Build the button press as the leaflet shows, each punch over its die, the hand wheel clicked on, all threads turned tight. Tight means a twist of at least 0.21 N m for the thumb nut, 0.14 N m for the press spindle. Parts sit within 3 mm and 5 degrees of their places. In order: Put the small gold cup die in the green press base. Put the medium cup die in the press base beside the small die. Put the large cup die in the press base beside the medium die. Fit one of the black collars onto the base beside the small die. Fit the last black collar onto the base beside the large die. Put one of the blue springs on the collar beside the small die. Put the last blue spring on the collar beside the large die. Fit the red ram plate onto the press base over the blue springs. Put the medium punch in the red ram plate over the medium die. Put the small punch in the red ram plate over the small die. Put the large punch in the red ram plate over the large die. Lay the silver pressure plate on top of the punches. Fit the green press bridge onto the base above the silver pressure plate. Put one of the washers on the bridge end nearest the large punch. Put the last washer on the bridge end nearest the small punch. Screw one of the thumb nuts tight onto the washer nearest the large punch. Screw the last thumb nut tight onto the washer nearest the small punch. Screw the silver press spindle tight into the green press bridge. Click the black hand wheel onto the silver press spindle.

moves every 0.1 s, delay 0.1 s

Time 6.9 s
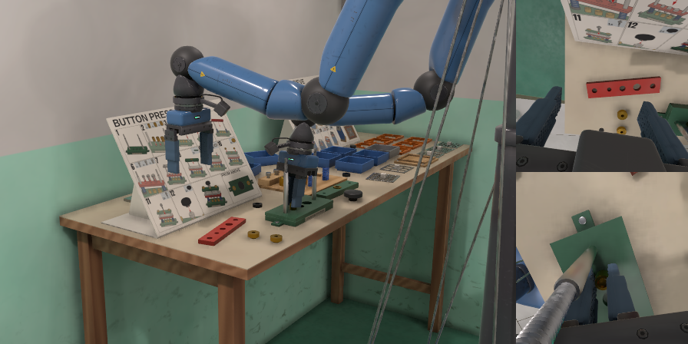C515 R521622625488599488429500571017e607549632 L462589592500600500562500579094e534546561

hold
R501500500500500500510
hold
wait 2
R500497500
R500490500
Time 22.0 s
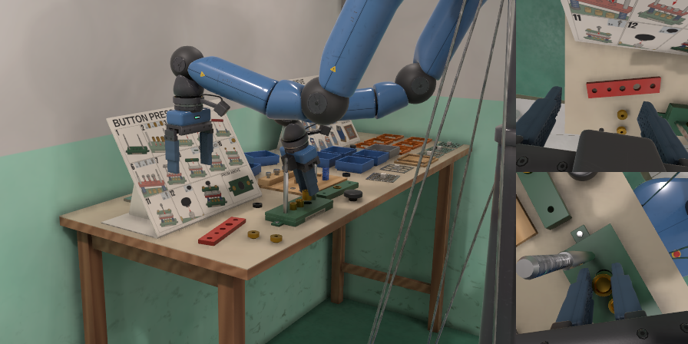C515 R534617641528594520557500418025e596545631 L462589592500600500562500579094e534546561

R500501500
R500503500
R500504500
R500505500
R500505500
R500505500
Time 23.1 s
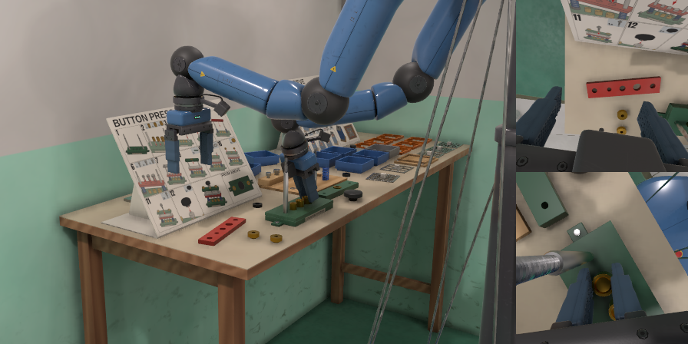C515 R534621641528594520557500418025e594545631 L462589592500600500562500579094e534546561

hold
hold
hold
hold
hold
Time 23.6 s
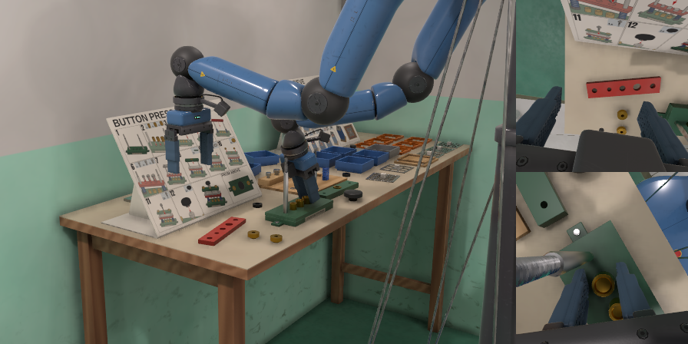C515 R534621641528594519557500418035e594544631 L462589592500600500562500579094e534546561

R500497499 L501500501500499500500
R500491499 L504502504499496499500
R501484502500499500500 L508504508498492497460
R502476510500496501500 L514507515497485495460
R506472518500494501513 L521511524496478492460
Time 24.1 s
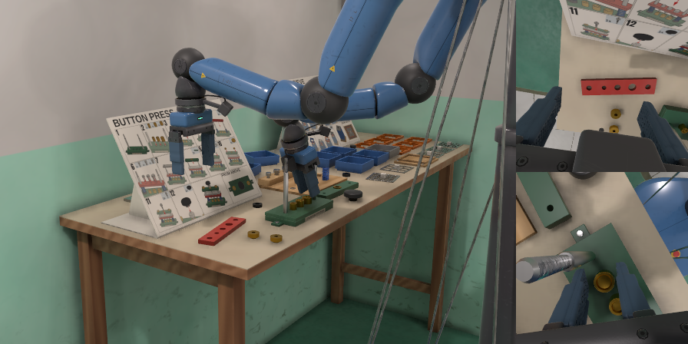C515 R534616642528594520559500419035e595545631 L464591595503600498554500584094e534546562

R518471526500494500500 L529515532495471489500
R528474533500495500500 L534518538496466486465
R532480541501497499500 L536519542498464485500
R531486547502498497500 L537519544500462485500
R527492552503499496500 L536519546503462485500
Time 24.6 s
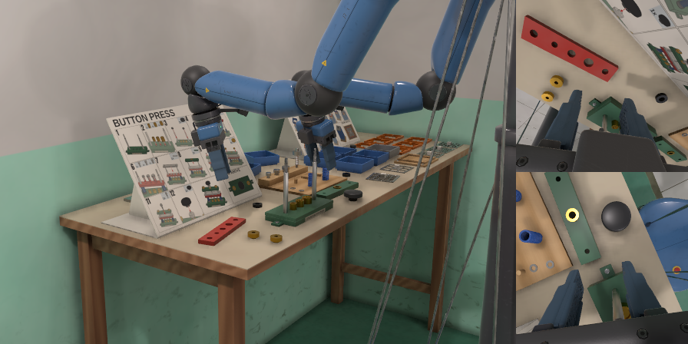C515 R546603660525594522566500424048e609550634 L482600615528596501496500600048e531543569

R523498555504499495500 L534520546506462485500
R520502556505500494500 L531521545507462486500
R519505557506500494500 L527522543508464488500
R519507557506500494500 L518522538509468491500
R519509557506500494500 L511521531509473493500
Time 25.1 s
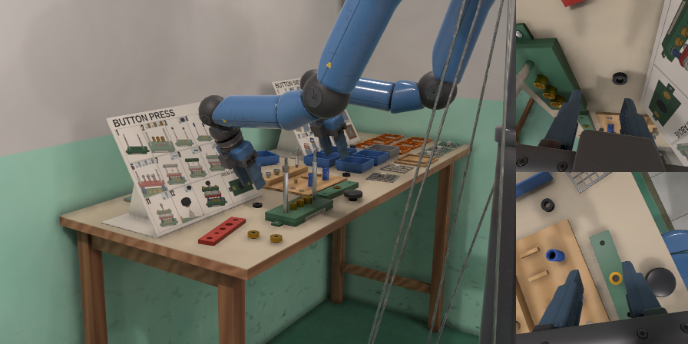C515 R558603690534589529566500425048e611550640 L499612640540585535432501574048e536544571

R518512556507499493500 L505518525508479495500
R518514555507499493500 L501516518506484497500
R516516552506499494500 L499511512504489498500
R515518548505500495500 L499506507503493499500
R513517539505500495500
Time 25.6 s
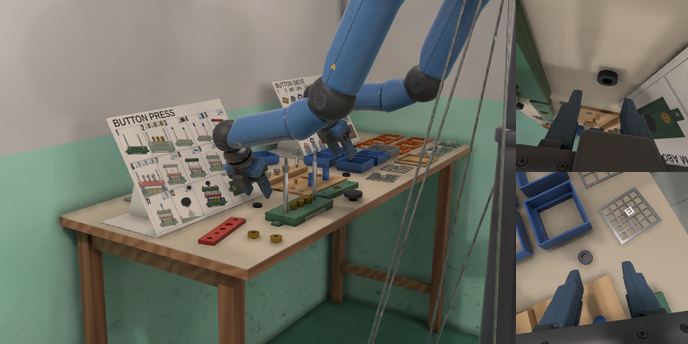C515 R567611720544581538566499425048e606547650 L501621651532577555413501549048e539546570

R510513529504499496500 L500500500
R506509519503499498500
R503506510502500499500
R502502504
hold
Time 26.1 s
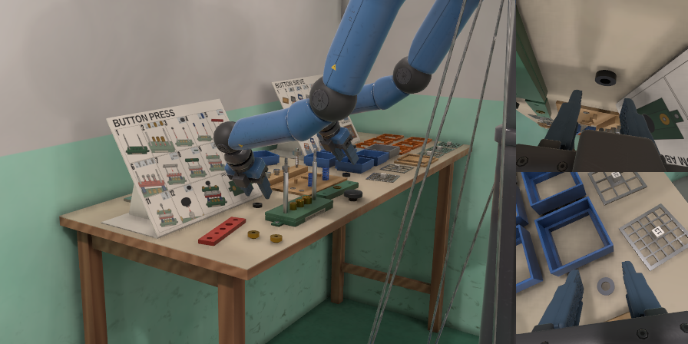C515 R571617732548577542566500425048e600542659 L501621651531577557412500547048e539546570

R500500500
hold
L500501500
L500504499
L499508498
L499510499
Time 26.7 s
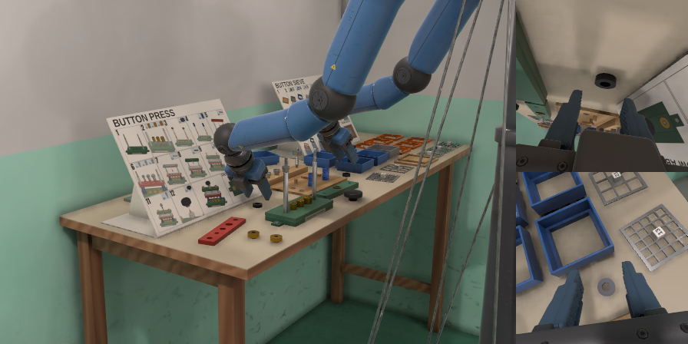C515 R571617732548577543566500425048e600542659 L501622651531577557412500547048e539546570

L500510499
L501508499
L500505500500500500467
hold
hold
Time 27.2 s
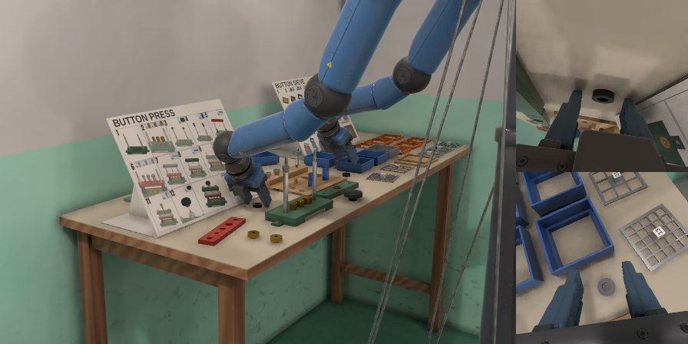C515 R571617732548577543566500425048e600542659 L500627651531576557412500547048e536544572

hold
hold
hold
L500498500
L501492499
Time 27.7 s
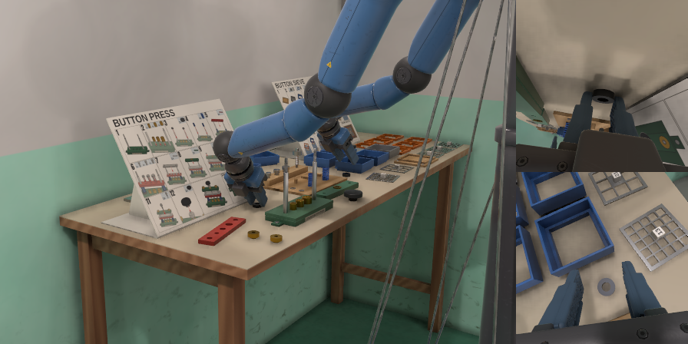C515 R571617732548577543566500425048e600542659 L500627651531576557412500547024e536544572

L502484497
L507473490500501500500
L512464482500502500500
L515458477500503500500
L517455474500504500500
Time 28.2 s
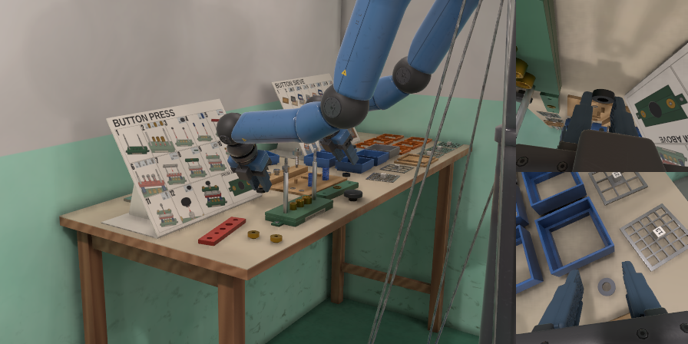C515 R571617732548577543566500425048e600542659 L504613645531577556413500549024e544549564

L518454474500504499500
L518455474500503499500
L518458474500503499500
L517464474500504499500
L515477474500504499500
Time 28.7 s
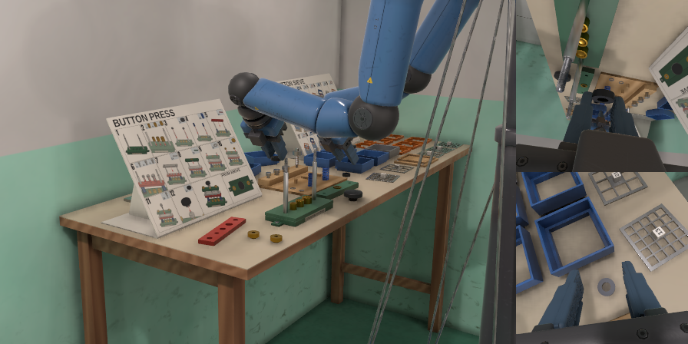C515 R571617732548577543566500425048e600542659 L513588630534577554416500554024e557552553

L513489476500503499500
L509496483
L505500490500502500500
hold
hold
